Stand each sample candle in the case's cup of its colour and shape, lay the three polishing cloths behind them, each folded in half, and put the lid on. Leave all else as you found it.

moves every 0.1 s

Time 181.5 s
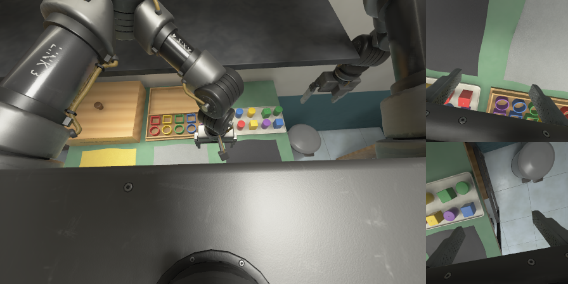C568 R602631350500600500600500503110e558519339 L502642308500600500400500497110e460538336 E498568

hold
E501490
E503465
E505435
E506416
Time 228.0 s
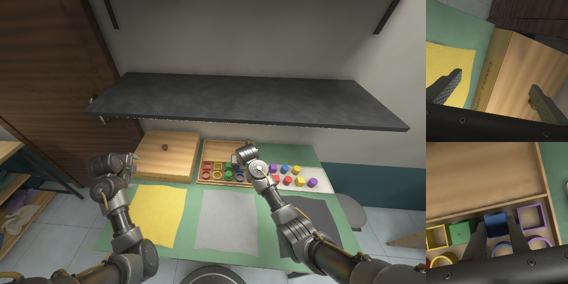C545 R535671379504591541600500491032e564633287 L410653359500588548500452588110e445640272 E500546

hold
hold
R500500499
hold
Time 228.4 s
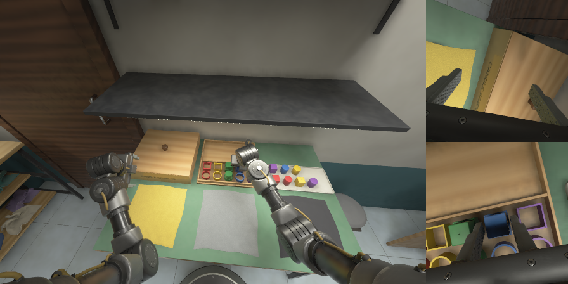C545 R535671379504591541600500491043e564633287 L410654359500588548500452588110e445640272 E500546

hold
hold
R500491500
R501481500
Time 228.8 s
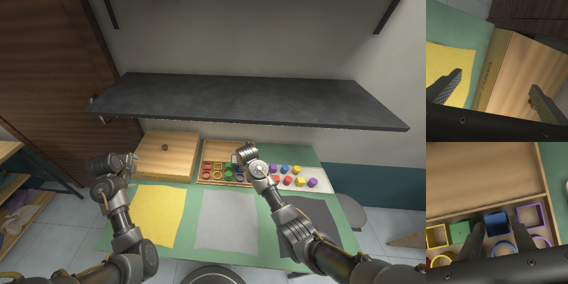C545 R535669379504591540600500491043e564633287 L410654359500588548500452588110e445640272 E500546

R508473499
R518473495
R535480491
R548489488
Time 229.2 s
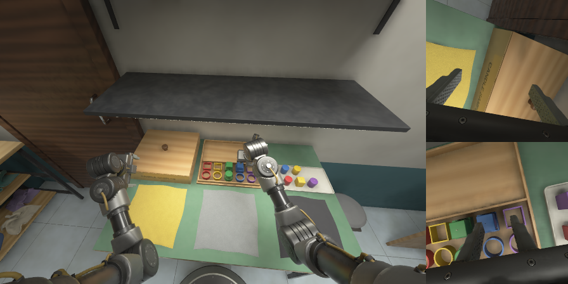C545 R544660377503591541600500491043e565634286 L411654359500588548500452588110e445640272 E500546

R556496486
R559499485
R559500485
R559500485
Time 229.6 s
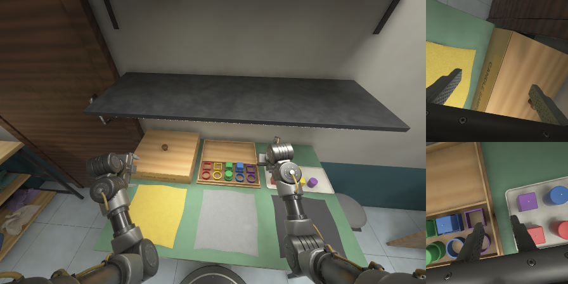C545 R565660372503591541600500491043e567638278 L410653359500588548500452588110e445640272 E500546

R559500485
R560500485
R559500486
R558500486e493498505
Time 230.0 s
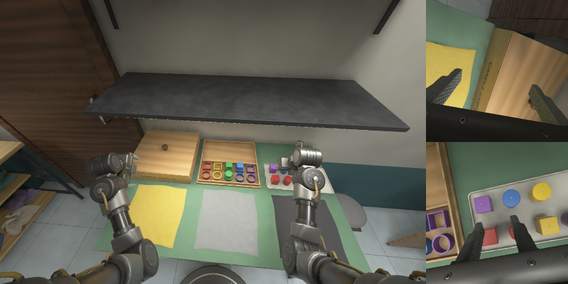C545 R585660367503591541600501491043e565639275 L410653359500588548500452588110e445640272 E500546

R559500486e495496509
R558500486e500495512
R557500486
R555501486
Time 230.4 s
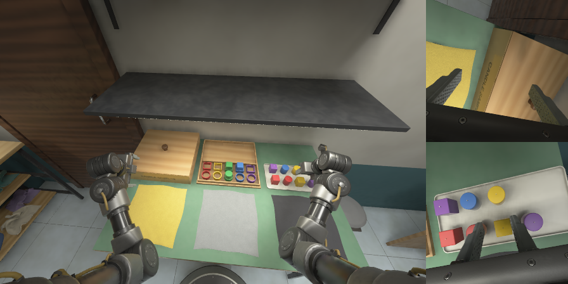C545 R609660361503591541600500491043e564637279 L410654359500588548500452588110e445640272 E500546

R548507488
R538513491
R524518495
R512518497
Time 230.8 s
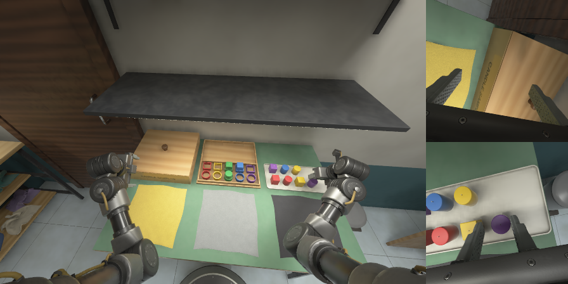C545 R622665358503591541600500491043e569636282 L410653359500588548500452588110e445640272 E500546

R504517499
R501514499
R500511500
R500510500
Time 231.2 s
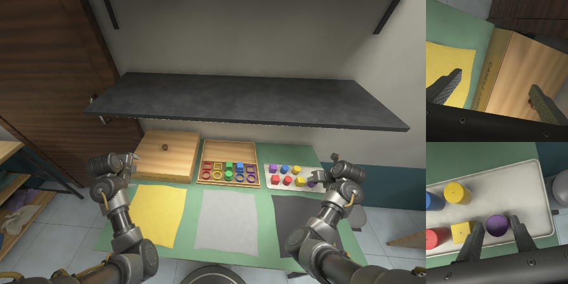C545 R622670357504591540600500491043e570637280 L410653359500588548500452588110e445640272 E500546

R499508500
R500506500
hold
hold
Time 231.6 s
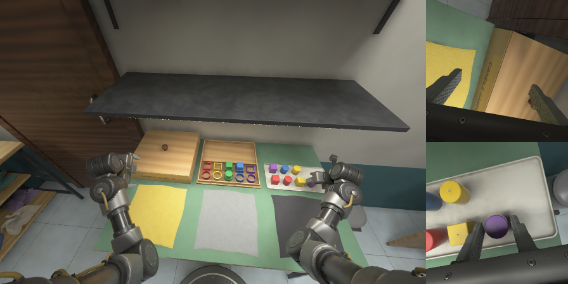C545 R622672357504591540600500491043e570637279 L410653359500588548500452588110e445640272 E500546

hold
R499500500501499500495
hold
R499500500500500500500
R500499500
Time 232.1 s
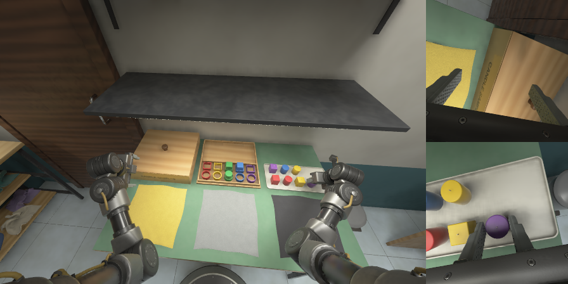C545 R622672357504591541600500492038e570637279 L410653359500588548500452588110e445640272 E500546

R501500499500500500495
hold
R500500500500500500495
hold
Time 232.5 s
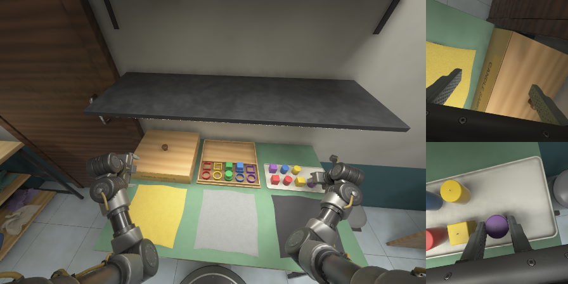C545 R622672357503591541600500492035e570637279 L410653359500588548500452588110e445640272 E500546

R500500500500500500495
hold
hold
hold
R500492500
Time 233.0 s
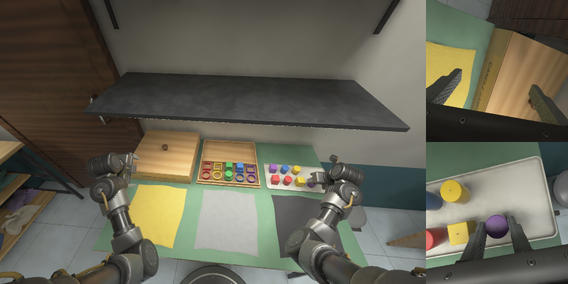C545 R622672357503591541600500492035e570637279 L410653359500588548500452588110e445640272 E500546

R500483500
R500472501
R497467500
R485467501
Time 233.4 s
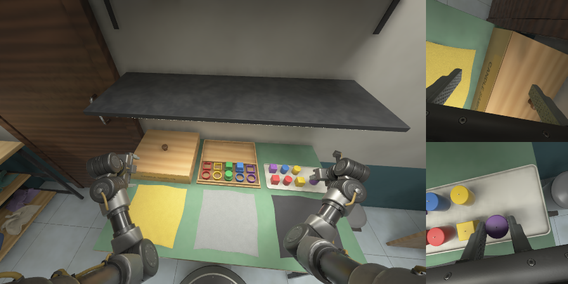C545 R622664357504591541600500492035e568636282 L410653359500588548500452588110e445640272 E500546

R469472503
R454483505
R446493505
R443499505
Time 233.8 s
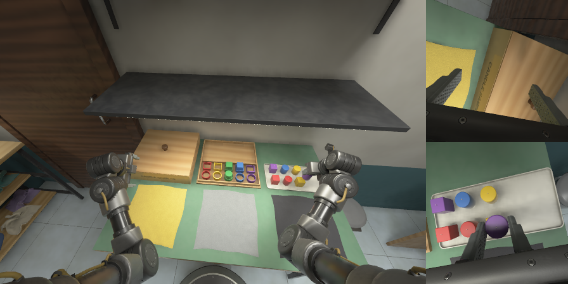C545 R608656359504591541600499491035e563637279 L410653359500588548500452588110e445640272 E500546

R443500505
R442500506
R442500506
R442500506
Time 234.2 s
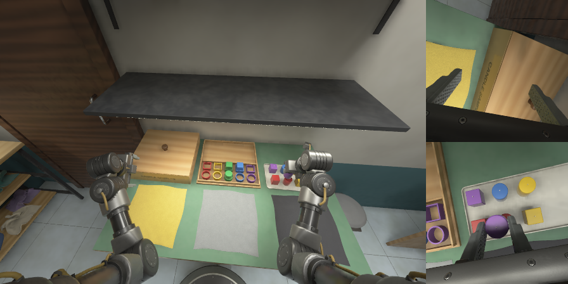C545 R586656361504591541600499491035e561640273 L410653359500588548500452588110e445640272 E500546

R442500506
R442500506
R442501506
R445502505
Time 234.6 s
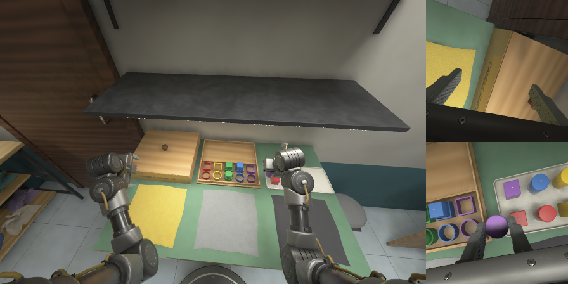C545 R564656363504591541600499491035e564640271 L410653359500588548500452588110e445640272 E500546

R451505505
R463512504
R475517503
R489519502
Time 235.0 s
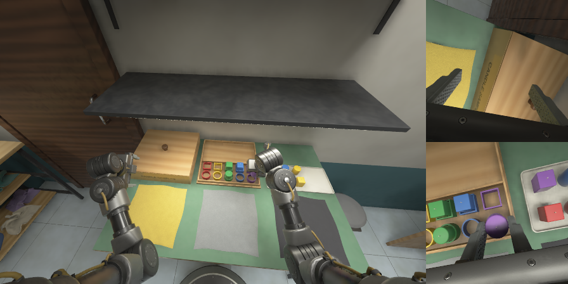C545 R549660364504591541600500492035e567640273 L410654359500588548500452588110e445640272 E500546

R496516501
R500510500
hold
hold
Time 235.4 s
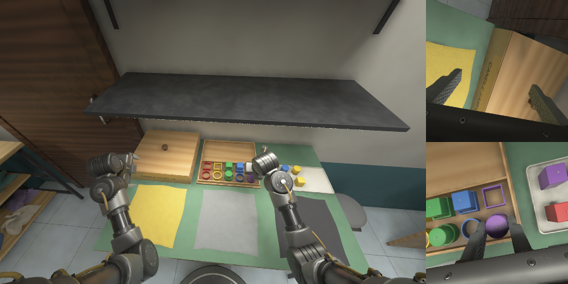C545 R548665364503591541600500492035e568640272 L410653359500588548500452588110e445640272 E500546

hold
R500501500
R501503500
R501505500
R500506500
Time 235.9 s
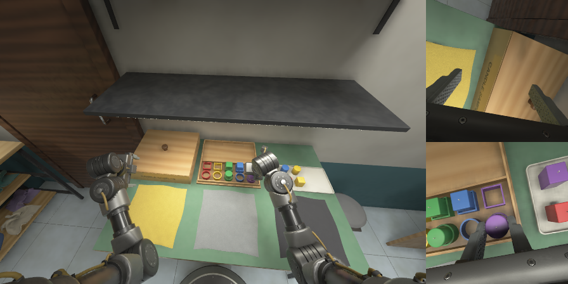C545 R548665364503591541600500492035e569640272 L410653359500588548500452588110e445640272 E500546

R500507500
R500508500
R501508500
R500509500
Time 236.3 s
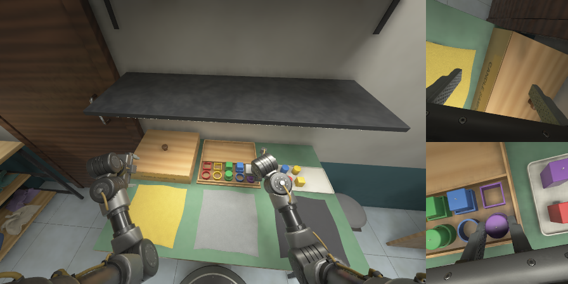C545 R548668365503591541600500492035e570640272 L410653359500588548500452588110e445640272 E500546

R500508500
R500507499
hold
R500501500500500500510
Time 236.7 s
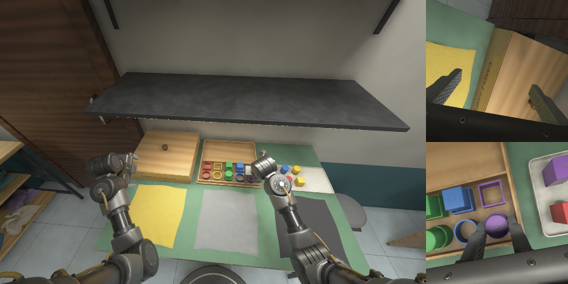C545 R548671364503591541600500492035e571640271 L410653359500588548500452588110e445640272 E500546

R500500500500500500508
hold
hold
hold
hold
